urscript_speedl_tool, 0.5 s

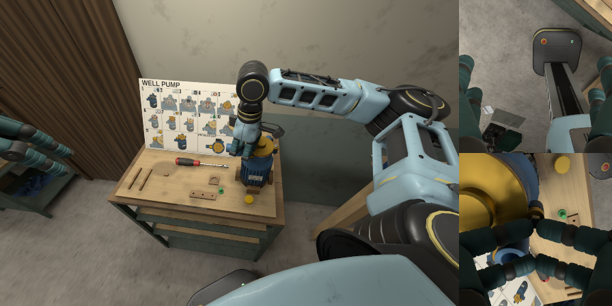R 50 382 336, 1 100 0, -45 0 -89, 1, tips 19 -9 110, 19 8 109, -19 6 108, -19 -6 108. L -305 187 123, 0 100 0, 91 0 41, 112, tips 19 66 131, 19 -66 131, -19 -66 131, -19 66 131. Base. Head -24 49. Camera 1391, 0 75 66, 100 0 0

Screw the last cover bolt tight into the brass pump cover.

speedl(in_tool([0.003, -0.012, 0.000, 0.00, 0.00, 0.66]), a=5) # right
rq_move(255) # right
set_thumb([0.000, 0.004, -0.003]) # right
set_index([0.000, -0.005, -0.006]) # right
set_middle([0.000, -0.005, -0.005]) # right
set_ring([0.000, 0.006, -0.006]) # right
speedl(in_tool([0.000, 0.000, 0.000, 0.00, 0.00, 0.00]), a=5) # left
rq_move(0) # left
set_thumb([0.000, 0.000, 0.000]) # left
set_index([0.000, 0.000, 0.000]) # left
set_middle([0.000, 0.000, 0.000]) # left
set_ring([0.000, 0.000, 0.000]) # left
set_base([0.000, 0.000, 0.000])
set_head([0.00, 0.00])
